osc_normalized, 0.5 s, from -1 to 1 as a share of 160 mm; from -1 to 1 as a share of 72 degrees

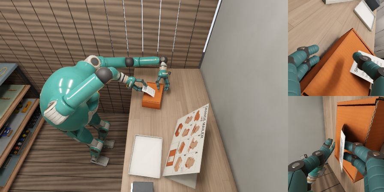R 469 214 140, 90 7 -43, -43 -9 -90, 21, tips 0 -19 145, 12 19 147, -12 19 146. L 608 264 96, 9 -80 -59, -73 -46 51, 64, tips 0 41 146, 12 -40 147, -12 -40 147. Base. Camera 628 -643 1030, -12 65 -75, 98 18 -1

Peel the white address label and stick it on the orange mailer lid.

[0.142, -0.009, -0.113, 0.000, 0.000, -0.003, 0.67, 0.000, 0.000, 0.000, 0.000, 0.000, 0.000, 0.000, 0.000, 0.000, 0.000, 0.000, 0.000, 0.000, 0.000, 0.000, -0.02, 0.000, 0.000, 0.000, 0.000, 0.000, 0.000, 0.000, 0.000, 0.000, 0.000, 0.000, 0.000]
